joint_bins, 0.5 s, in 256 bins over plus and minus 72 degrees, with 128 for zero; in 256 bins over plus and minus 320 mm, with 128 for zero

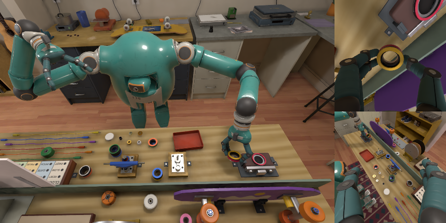R joints 44 74 56 143 -59 97 -65, 277 -239 1214, 61 59 -53, 74 -67 10, 126, tips 0 -75 146, 12 74 147, -12 74 147. L joints 47 75 -21 104 -108 82 67, 529 374 901, 34 -6 -94, 79 57 25, 46, tips 0 33 145, 12 -30 146, -12 -30 146. Torso joints 445. Base. Camera 808 72 1543, -67 5 -74, 12 99 -4

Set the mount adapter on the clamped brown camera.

128 128 128 128 128 128 128 255 128 128 128 128 128 128 128 128 128 130 126 135 110 128 139 200 63 128 128 128 128 128 128 128 128 128 128 128 128 128
